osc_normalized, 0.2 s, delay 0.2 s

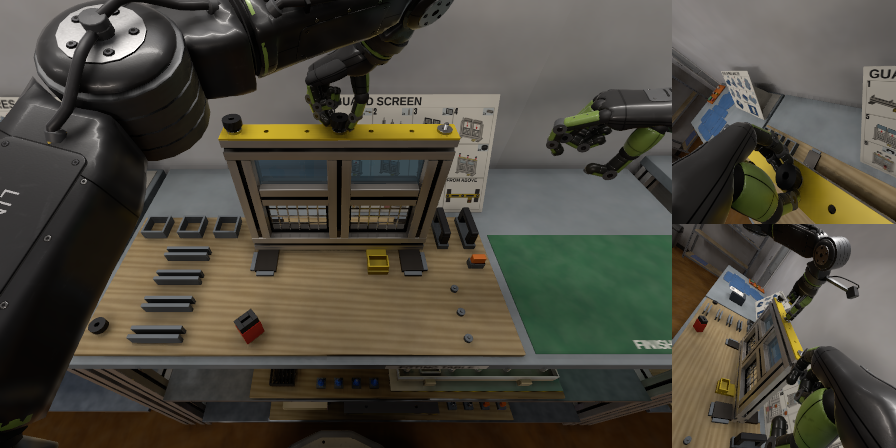R 463 -342 343, 12 32 -94, 32 88 35, 25, tips 16 19 106, 17 75 108, 6 44 74, -10 40 66, -22 39 59. L 569 -10 354, 0 0 -100, -51 -86 0, 25, tips 15 -27 124, 24 -68 125, 6 -67 124, -10 -40 59, -21 -40 53. Base. Head 0 49. Camera 101 -5 626, 66 0 -75, 0 -100 0

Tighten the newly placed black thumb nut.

[0.000, 0.000, 0.000, 0.000, 0.000, 0.000, 0.48, 0.000, 0.000, 0.000, 0.000, 0.000, 0.000, 0.000, 0.000, 0.000, 0.000, 0.000, 0.000, 0.000, 0.000, 0.000, -0.002, -0.004, -0.005, -0.004, 0.006, -0.611, 0.78, 0.000, 0.000, 0.000, 0.000, 0.000, 0.000, 0.000, 0.000, 0.000, 0.000, 0.000, 0.000, 0.000, 0.000, 0.000, 0.000, 0.000, 0.000, 0.000, 0.000]
